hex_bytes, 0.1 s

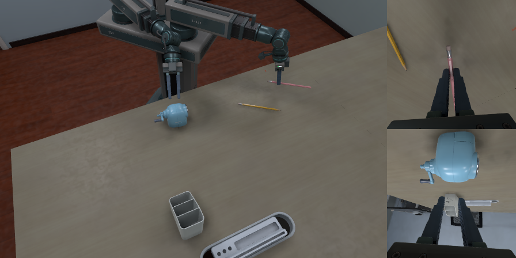R -79 804 750, 6 62 -78, 100 0 7, 26. L 423 887 928, 22 97 -5, 20 0 98, 8. Camera 958, 0 81 58, 100 0 0

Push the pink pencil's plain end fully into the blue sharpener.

83880E84D80189E7FCACA84E7B47F183080B8DCFFF
